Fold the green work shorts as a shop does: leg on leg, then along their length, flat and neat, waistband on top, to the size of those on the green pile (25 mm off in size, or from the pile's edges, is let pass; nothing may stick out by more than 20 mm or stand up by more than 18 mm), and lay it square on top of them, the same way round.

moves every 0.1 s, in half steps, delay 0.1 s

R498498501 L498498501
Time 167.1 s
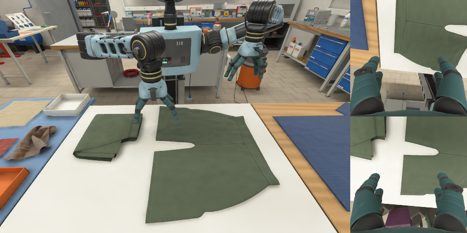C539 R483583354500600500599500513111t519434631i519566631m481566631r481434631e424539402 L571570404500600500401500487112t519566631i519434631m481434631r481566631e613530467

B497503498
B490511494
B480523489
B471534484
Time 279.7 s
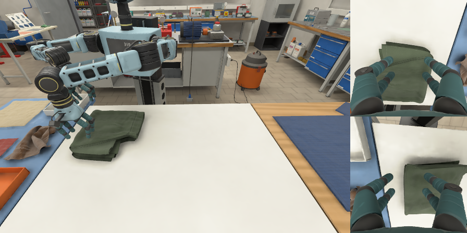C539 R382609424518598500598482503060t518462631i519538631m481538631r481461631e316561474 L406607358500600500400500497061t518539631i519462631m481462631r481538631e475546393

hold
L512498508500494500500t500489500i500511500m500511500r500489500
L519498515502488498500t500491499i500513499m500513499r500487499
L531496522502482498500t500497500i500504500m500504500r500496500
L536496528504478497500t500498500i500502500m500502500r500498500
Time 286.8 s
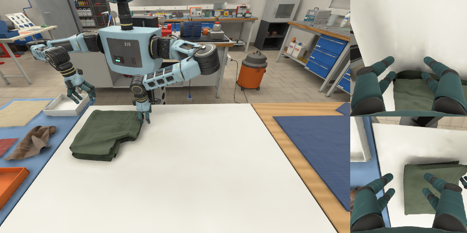C539 R382608423518598500598482503060t518462631i519538631m481538631r481461631e316561474 L459634417499597522501522403076t518547632i519455632m481455632r481545632e531553404

L518494498498500511500t500507499
L522494496498498511500
L524492495498498513500
L526490495496498513500
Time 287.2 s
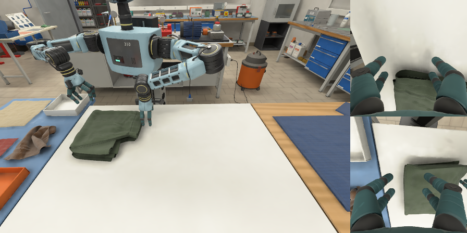C539 R382608423518598500598482503060t518462631i519538631m481538631r481461631e316561474 L462633416493597521500521402092t518554631i519446631m481446631r481554631e538555409

L527486493497500515500
L529484492495500517500
L531482490495500517500
L530478488495500517500
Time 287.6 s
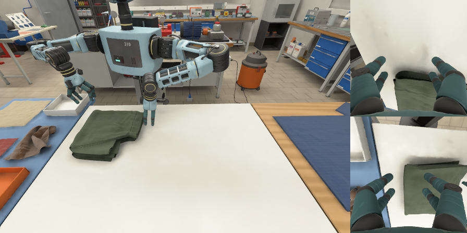C539 R382608423518598500598482503060t518462631i519538631m481538631r481461631e316561474 L466631415485597519498519402092t518554631i519446631m481446631r481554631e547557419

L532474486495500517500
L532470486496500519500
L531468484496498519500
L531466484497498517500
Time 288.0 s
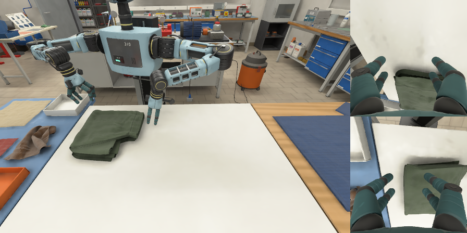C539 R382608423518598500598482503060t518462631i519538631m481538631r481461631e316561474 L471627412475595517497517401092t518554631i519446631m481446631r481554631e554560432

L531464482497498515500
L529464480497500515500
L527464480497500515500
L525466483496500513500e509522547
